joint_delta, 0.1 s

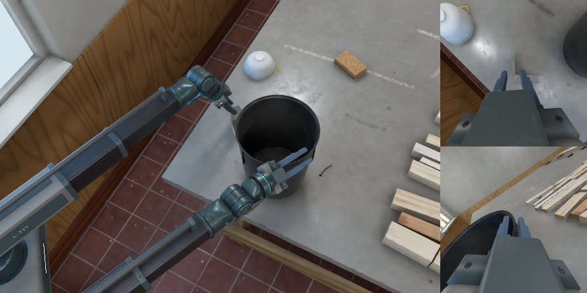R joints -22 130 166 -2 -9 35, 917 173 269, 92 36 -16, 23 -81 -53, 20. L joints 26 152 185 5 -67 -25, 805 523 89, 39 10 -92, 6 -99 -9, 28. Torso joints 669. Camera 605 -384 1375, 8 51 -86, 96 -27 -8

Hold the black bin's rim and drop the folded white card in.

L500508507494465504500
